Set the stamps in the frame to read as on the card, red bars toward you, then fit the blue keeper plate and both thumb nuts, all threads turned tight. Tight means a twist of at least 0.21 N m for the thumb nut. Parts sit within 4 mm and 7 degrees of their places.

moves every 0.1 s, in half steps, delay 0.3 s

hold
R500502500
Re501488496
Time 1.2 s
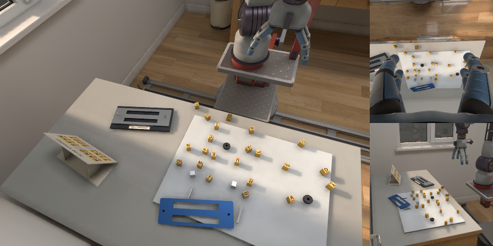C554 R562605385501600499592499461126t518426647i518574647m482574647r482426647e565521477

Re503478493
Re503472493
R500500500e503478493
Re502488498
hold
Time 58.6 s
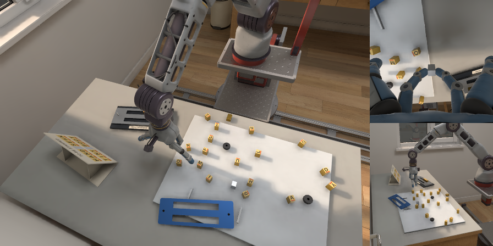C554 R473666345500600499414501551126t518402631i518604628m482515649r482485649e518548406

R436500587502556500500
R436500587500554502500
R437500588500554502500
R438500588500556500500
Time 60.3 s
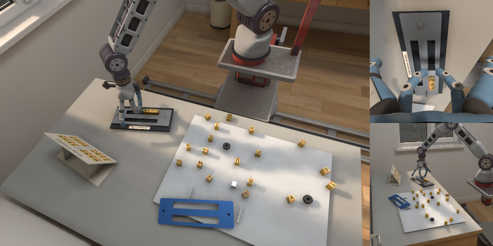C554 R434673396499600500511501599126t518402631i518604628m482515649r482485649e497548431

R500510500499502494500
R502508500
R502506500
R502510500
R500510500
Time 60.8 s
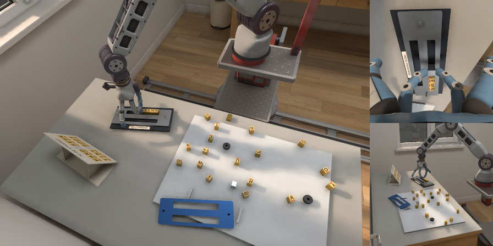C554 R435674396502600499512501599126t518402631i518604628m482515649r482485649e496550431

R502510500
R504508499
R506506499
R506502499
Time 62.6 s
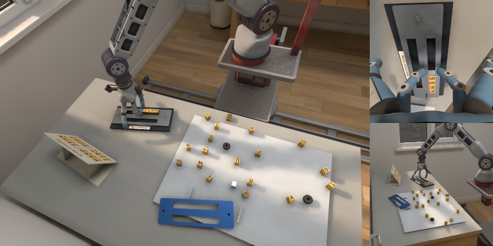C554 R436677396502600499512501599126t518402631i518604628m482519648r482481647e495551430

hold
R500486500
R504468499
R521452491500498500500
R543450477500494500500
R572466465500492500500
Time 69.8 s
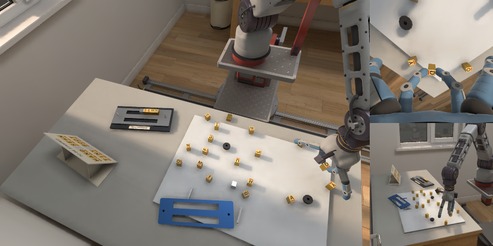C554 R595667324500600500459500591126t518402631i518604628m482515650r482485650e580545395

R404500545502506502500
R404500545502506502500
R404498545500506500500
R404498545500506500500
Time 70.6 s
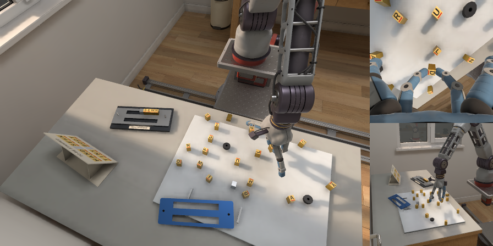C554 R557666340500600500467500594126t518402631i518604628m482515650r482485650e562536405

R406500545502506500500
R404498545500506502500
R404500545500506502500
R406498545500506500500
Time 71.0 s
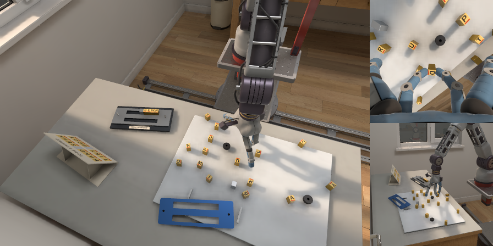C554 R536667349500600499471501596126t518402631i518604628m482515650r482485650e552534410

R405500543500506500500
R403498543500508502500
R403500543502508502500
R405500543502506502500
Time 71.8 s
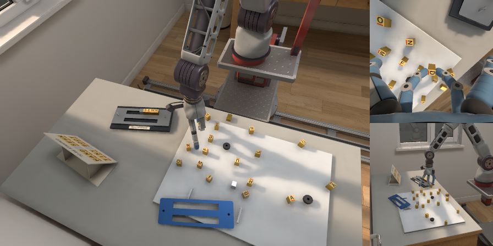C554 R496667367500600500480500598126t518402631i518604628m482515650r482485650e533533418

R405500543500506502500
R406502545500506500500
R404500545500506500500
R403500543500506502500
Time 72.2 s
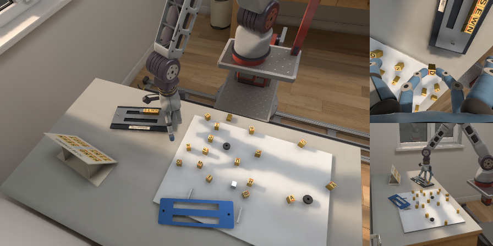C554 R473667377499600500485500599126t518402631i518604628m482515650r482485650e520536423

R405500543500506502500
R405500543500506502500
R405500543502506502500
R409502540502506500500
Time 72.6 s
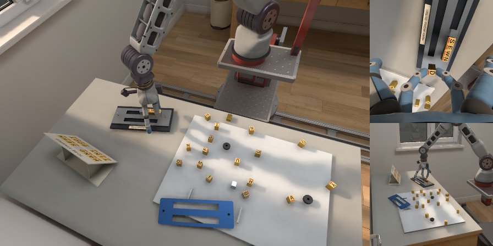C554 R452667386499600499489500599126t518402631i518604628m482515650r482485650e509541427

R426512533500506500500
R449526524
R474530512
R490526503
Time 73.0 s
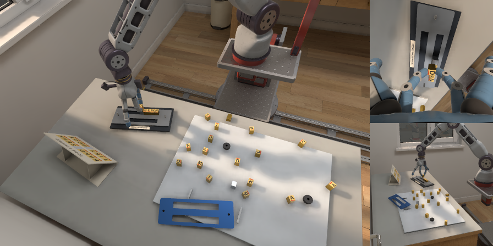C554 R435667394500600500493500600126t518402631i518604628m482515650r482485650e501545430

R500514500
hold
hold
hold
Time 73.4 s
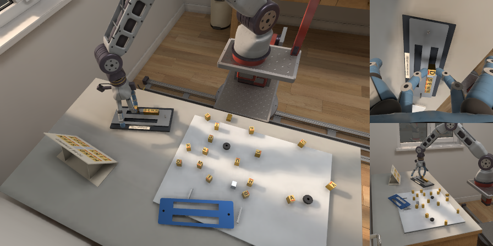C554 R430672396499600500494500600126t518402631i518604628m482515650r482485650e495550431

hold
R500500502498504500500
R503502504496508501500
R503504504496508501500
R504506499
R502506500
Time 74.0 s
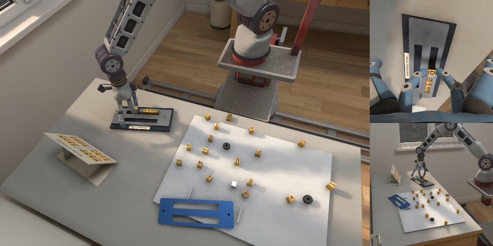C554 R431673396499600500495500600126t518402631i518604628m482515650r482485650e495550431

R502508500
R500510500
R502510500
R504508499
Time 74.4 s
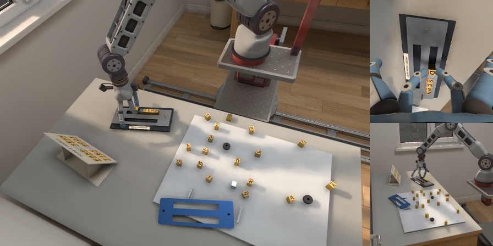C554 R431674396499600498499502600126t518402631i518604628m482515650r482485650e495550431

R506504499
R506502499
hold
hold
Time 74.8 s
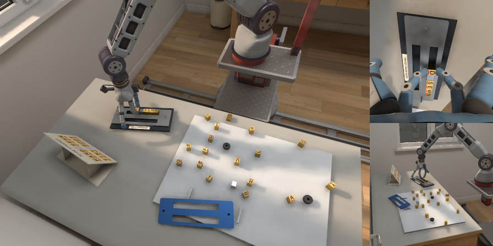C554 R432676396499600498499502600126t518402631i518604628m482515650r482485650e495551431

hold
R500500500m500503500r500497500
Rm500505500r500495500
Rm500506500r500494500
Rm500503500r500497500
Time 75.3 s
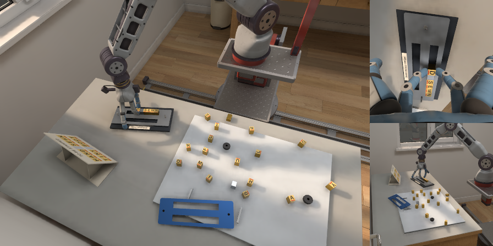C554 R432676396499600498499502600126t518402631i518604628m482515650r482485650e495551431

Rm500500498r500500498
Rm500499498
Rm500500498r500500498
Rr500499498
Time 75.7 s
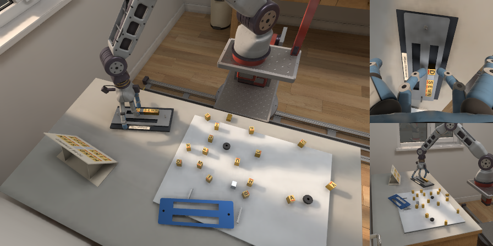C554 R432676396499600498499502600126t518402631i518604628m482519649r482481649e495551431

Rm500501499
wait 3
R500488500
R502474498
R512456488
R528450473500498500500
R550464456502496500500
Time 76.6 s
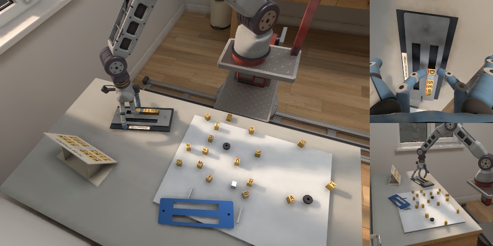C554 R432676396499600498499502600126t518402631i518604628m482520647r482480647e495550431

R566488441502496500500
R575500434502496500500
R577498434500494500500
R577500434500494498500
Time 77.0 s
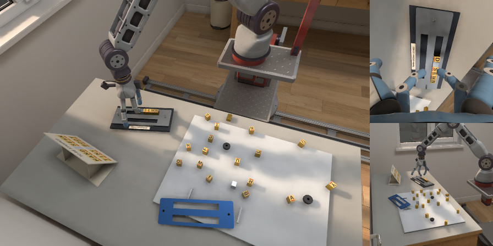C554 R438667391499600498497502600126t518402631i518604628m482520647r482480647e502545430

R575500434500494498500
R575500434
R575500434500496500500
R575500434502494498500
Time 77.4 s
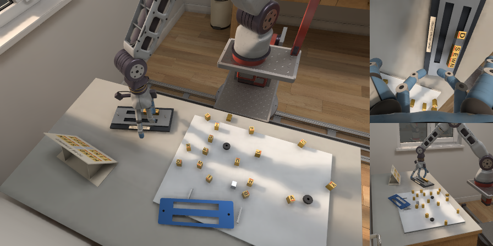C554 R454667378499600499494501600126t518402631i518604628m482520647r482480647e510542423

R575500434502494498500
R573502436500494500500
R570504441500496500500
R556516453500496498500
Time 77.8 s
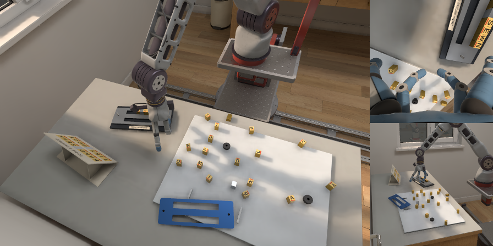C554 R470667364499600500490500599126t518402631i518604628m482520647r482480647e518541416

R537526466
R518530483
R507524495
R500514500
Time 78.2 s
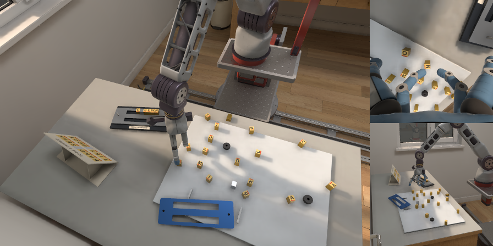C554 R485668352500600500487500599126t518402631i518604628m482520647r482480647e524542409

hold
hold
hold
hold
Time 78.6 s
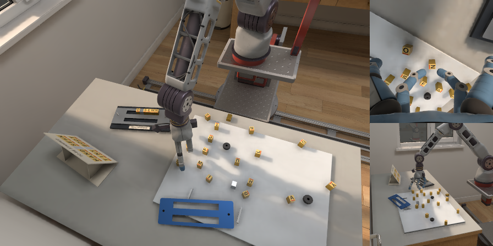C554 R487673350500600500486500599126t518402631i518604628m482520647r482480647e524545406

R496506501500498500500
R494512501
R494518501500498500500
R496520503
R498520502
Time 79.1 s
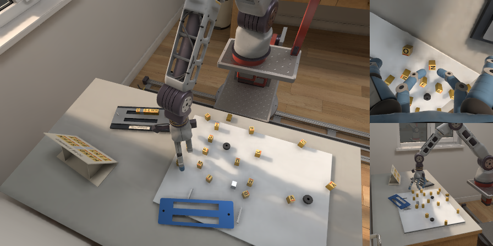C554 R486674350500600500485500599126t518402631i518604628m482520647r482480647e524545406

R500514500
hold
R500502500
hold
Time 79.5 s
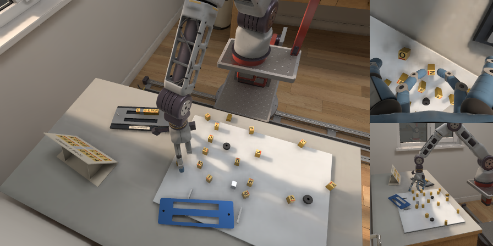C554 R486678350500600500485500599126t518402631i518604628m482520647r482480647e522547405

hold
Rm500491500r500508501
hold
Rm500491500r500509500
Rm500490499r500511498
Rm500489498r500512497
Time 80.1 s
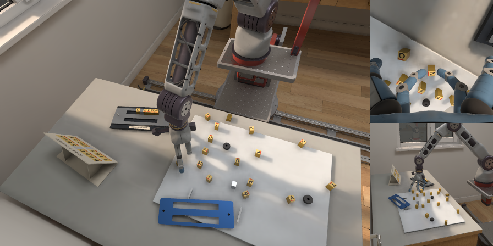C554 R486678350500600500485500599126t518402631i518604628m482518647r482481647e522548404

Rm500488497
hold
hold
Rm500489497
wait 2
R500488500
R498472500
R489448508
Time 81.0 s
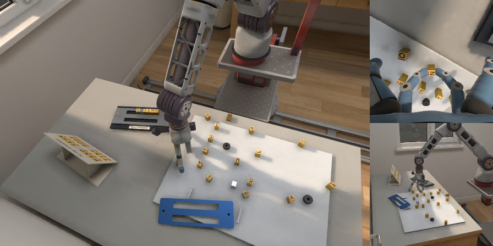C554 R486678350500600500485500599126t518402631i518604628m482514649r482485649e522548404

R475438520500502500500
R450454542500506500500
R428482557500510500500
R417496567500512500500
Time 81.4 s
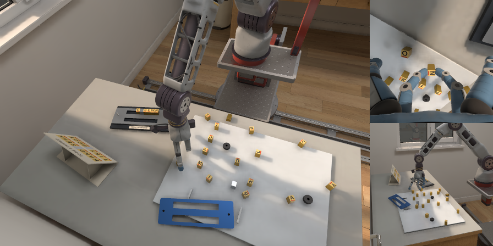C554 R485672351500600500485500599126t518402631i518604628m482514650r482485649e523545407

R417498567500512502500
R419500567500512502500
R419500567500510500500
R417500569500510500500
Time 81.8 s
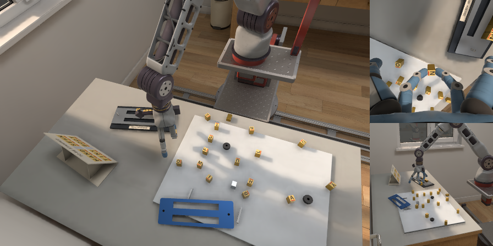C554 R472666361500600499491501600126t518402631i518604628m482514650r482485649e518542415

R417500569502512502500
R417500567502512502500
R419500567500510500500
R421500567500510500500
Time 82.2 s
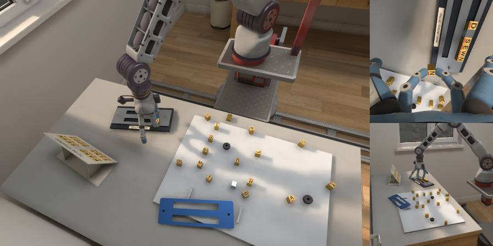C554 R454666375500600499499501600126t518402631i518604628m482514650r482485649e510543422

R424502562500510502500
R437514550500510502500
R455524537
R477530520
